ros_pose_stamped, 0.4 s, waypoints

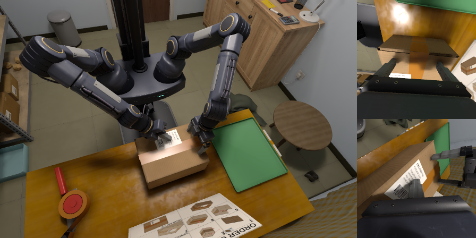R 470 10 140, 28 63 -72, 29 66 69, 0. L 517 119 138, 1 -23 -97, 100 3 0, 110. Base. Camera 822 -126 918, -47 23 -85, 34 94 7
right_pose: {position: {x: 0.4705, y: 0.0100, z: 0.1403}, orientation: {x: 0.191, y: 0.908, z: 0.364, w: 0.075}}
right_gripper: {position: 0.0000}
left_pose: {position: {x: 0.5172, y: 0.1192, z: 0.1383}, orientation: {x: 0.691, y: 0.714, z: -0.079, w: 0.082}}
left_gripper: {position: 0.1098}
base: {forward: 0.0000, left: 0.0000, turn_left: 0.000}

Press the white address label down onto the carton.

right_pose: {position: {x: 0.4719, y: -0.0349, z: 0.1378}, orientation: {x: 0.192, y: 0.911, z: 0.358, w: 0.076}}
right_gripper: {position: 0.0001}
left_pose: {position: {x: 0.5171, y: 0.1201, z: 0.1306}, orientation: {x: 0.691, y: 0.714, z: -0.077, w: 0.082}}
base: {forward: 0.0000, left: -0.0001, turn_left: 0.000}
